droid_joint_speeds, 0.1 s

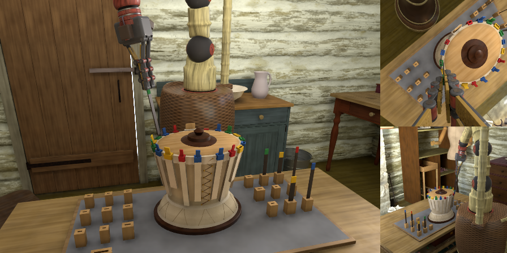R joints 53 7 25 92 13 59 -8, 401 -396 430, 13 15 -98, 77 60 20, 2. Torso joints 410. Base. Camera 1141 -642 551, -84 44 -32, 47 88 0

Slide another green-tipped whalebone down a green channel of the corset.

[0.03, 0.01, 0.02, 0.01, 0.00, -0.03, -0.04, 1.00, 0.000, 0.000, 0.000, 0.00]
